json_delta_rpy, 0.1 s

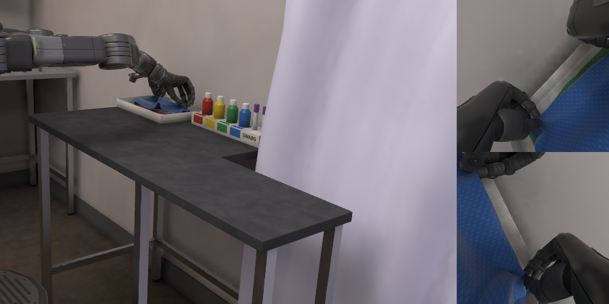R 771 -111 48, 34 -39 -86, 94 24 26, 0, tips 14 38 123, 21 52 126, 4 52 124, -13 52 122, -29 53 110. L 773 68 47, 9 4 -100, -97 24 -8, 0, tips 17 -46 124, 21 -62 125, 3 -54 126, -13 -53 122, -28 -54 109. Base. Camera -440 -1618 445, 66 69 -28, 73 -68 7

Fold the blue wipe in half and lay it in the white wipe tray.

{"right": {"position": {"x": 1.2, "y": 0.4, "z": 0.5}, "rotation": {"roll": 0.1, "pitch": -0.4, "yaw": 0.0}, "grip": 0.30, "thumb": {"thumb_x": -0.1, "thumb_y": -2.1, "thumb_z": 0.1}, "index": {"index_x": 0.0, "index_y": 2.0, "index_z": -0.4}, "middle": {"middle_x": -0.1, "middle_y": 2.0, "middle_z": -0.1}, "ring": {"ring_x": -0.3, "ring_y": 2.1, "ring_z": -0.4}, "little": {"little_x": 0.4, "little_y": 1.5, "little_z": -0.4}}, "left": {"position": {"x": 0.7, "y": 0.2, "z": 0.0}, "rotation": {"roll": -0.2, "pitch": -0.6, "yaw": 0.0}, "grip": 0.27, "thumb": {"thumb_x": 0.0, "thumb_y": 3.7, "thumb_z": -0.3}, "index": {"index_x": -0.2, "index_y": -1.1, "index_z": 0.4}, "ring": {"ring_x": 0.9, "ring_y": 1.7, "ring_z": -1.3}, "little": {"little_x": 0.7, "little_y": -1.3, "little_z": -0.5}}}
